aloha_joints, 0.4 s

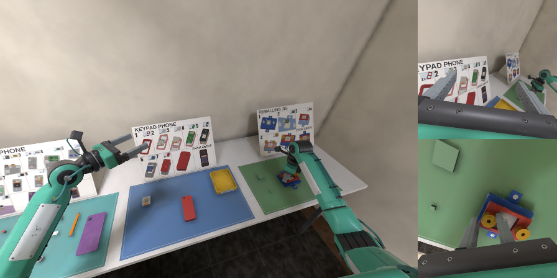R joints 22 35 -4 85 34 -107 137, 576 -487 863, -1 -1 -100, 68 -73 0, 32. L joints 17 38 -9 121 -106 41 -12, 604 195 1167, 68 -73 -7, -72 -68 14, 110. Torso joints 721. Base. Camera 140 -13 1524, 77 -11 -63, -14 -99 0
[0.302, 0.670, -0.153, 2.120, -1.841, 0.719, -0.215, 1.00, 0.391, 0.603, -0.062, 1.492, 0.599, -1.865, 2.394, 0.29, 0.721, 0.000, 0.000, 0.000]

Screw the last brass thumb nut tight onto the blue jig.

[0.301, 0.670, -0.152, 2.121, -1.841, 0.718, -0.214, 1.00, 0.426, 0.729, -0.244, 1.490, 0.771, -1.777, 1.596, 0.28, 0.721, 0.000, 0.000, 0.000]
